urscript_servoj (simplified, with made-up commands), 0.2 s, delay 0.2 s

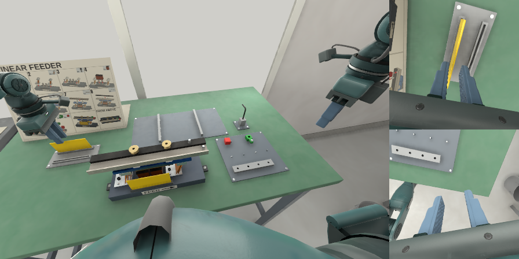R joints 97 88 -76 117 -79 109 5, 332 -411 232, -1 1 -100, 43 -90 -1, 34. L joints 97 50 -109 68 100 -79 -73, 552 389 89, 0 -1 -100, -100 -2 0, 18. Torso joints 378. Base. Head -11 45. Camera 109 -16 488, 69 -14 -71, -19 -98 0
right: servoj([1.6845, 1.5380, -1.3186, 2.0373, -1.3842, 1.8974, 0.0910])
right: rq_move(177)
left: servoj([1.6894, 0.8706, -1.9064, 1.1827, 1.7437, -1.3733, -1.2715])
left: rq_move(213)
set_torso([0.378])
set_base([0.000, 0.000, 0.0000])
set_head([-0.1940, 0.7861])

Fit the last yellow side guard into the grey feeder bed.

left: servoj([1.6457, 0.8591, -1.9031, 1.1662, 1.7336, -1.3349, -1.2738])
set_base([0.000, 0.000, -0.0001])
